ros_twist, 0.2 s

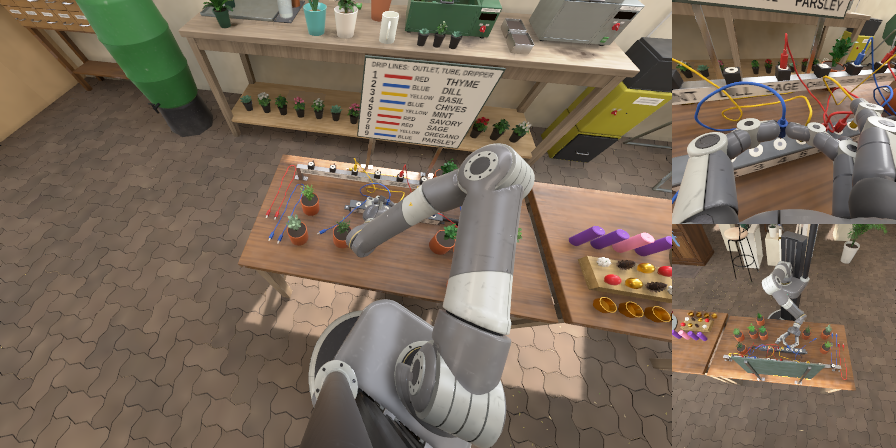R 552 321 97, 93 7 -35, 10 -99 6, 6, tips 0 -17 159, 30 95 176, 0 12 160, -30 94 176. Base. Head 35 61. Camera -6 194 858, 40 28 -87, 57 -82 0

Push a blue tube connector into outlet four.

twist: {linear: {x: 0.005, y: -0.008, z: -0.049}, angular: {x: 0.02, y: -0.03, z: -0.01}}
gripper: {position: 0.000}
thumb: {thumb_x: 0.000, thumb_y: 0.000, thumb_z: 0.000}
index: {index_x: 0.000, index_y: 0.000, index_z: 0.000}
middle: {middle_x: 0.000, middle_y: 0.000, middle_z: 0.000}
ring: {ring_x: 0.000, ring_y: 0.000, ring_z: 0.000}
cmd_vel: {linear: {x: 0.000, y: 0.000}, angular: {z: 0.00}}
head: {pan: 0.00, tilt: 0.00}
